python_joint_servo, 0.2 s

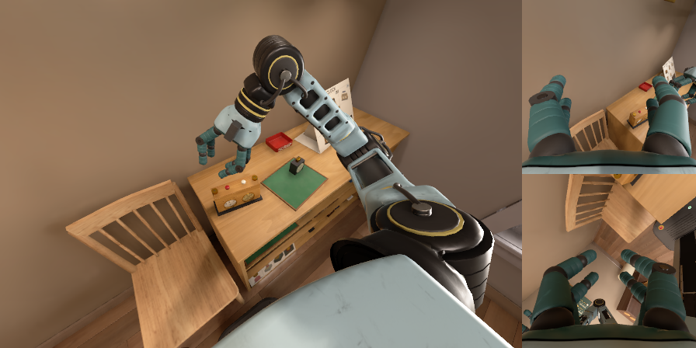R joints 57 48 -28 127 -86 98 30, 402 -115 399, 21 52 -83, -73 -49 -49, 32, tips 19 -24 131, 19 24 131, -19 24 131, -19 -24 131. L joints 26 55 20 141 -98 66 -75, 436 197 561, 79 -60 -14, -61 -79 -1, 112, tips 19 66 131, 19 -66 131, -19 -66 131, -19 66 131. Torso joints 774. Base. Head -33 48. Camera 119 -43 672, 55 -37 -75, -55 -83 0
right.servo_j([1.000, 0.836, -0.482, 2.224, -1.508, 1.703, 0.527])
right.gripper.move(0.032)
right.move_thumb(0.019, -0.024, 0.131)
right.move_index(0.019, 0.024, 0.131)
right.move_middle(-0.019, 0.024, 0.131)
right.move_ring(-0.019, -0.024, 0.131)
left.servo_j([0.446, 0.966, 0.350, 2.460, -1.719, 1.153, -1.305])
left.gripper.move(0.112)
left.move_thumb(0.019, 0.066, 0.131)
left.move_index(0.019, -0.066, 0.131)
left.move_middle(-0.019, -0.066, 0.131)
left.move_ring(-0.019, 0.066, 0.131)
torso.move(0.774)
base.move(0.000, 0.000, 0.000)
head.move(-0.584, 0.845)

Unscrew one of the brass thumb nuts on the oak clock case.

right.servo_j([1.150, 0.767, -0.825, 2.181, -1.645, 1.747, 0.851])
right.gripper.move(0.031)
left.servo_j([0.441, 0.963, 0.354, 2.461, -1.718, 1.153, -1.309])
